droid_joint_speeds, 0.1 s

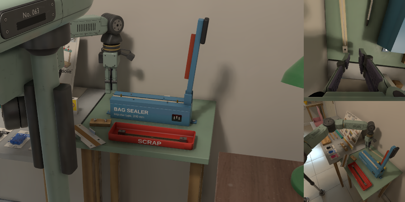R joints -41 99 99 70 78 86 48, 848 70 54, -2 0 -100, -97 -26 2, 24. Torso joints 612. Base. Camera -449 -498 642, 87 27 -41, 31 -95 3

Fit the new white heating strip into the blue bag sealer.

[0.23, -0.05, 0.02, -0.44, 0.02, 0.03, 0.15, 0.80, 0.000, 0.000, 0.000, 0.00]
